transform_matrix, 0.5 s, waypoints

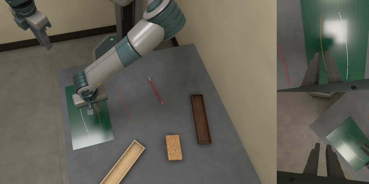R 596 80 1069, 0 0 -100, 0 100 0, 16. L 647 328 835, 0 0 -100, 82 -57 0, 16. Camera 820 639 1700, -38 -21 -90, -56 82 4
right matrix: -1.000 0.001 0.003 0.596 0.001 1.000 0.001 0.080 -0.003 0.001 -1.000 1.069; gripper: 0.016
left matrix: 0.574 0.819 -0.001 0.647 0.819 -0.574 0.001 0.328 0.000 -0.002 -1.000 0.835; gripper: 0.016

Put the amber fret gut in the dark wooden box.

left matrix: 0.574 0.819 -0.001 0.646 0.819 -0.574 0.001 0.330 0.001 -0.002 -1.000 0.793
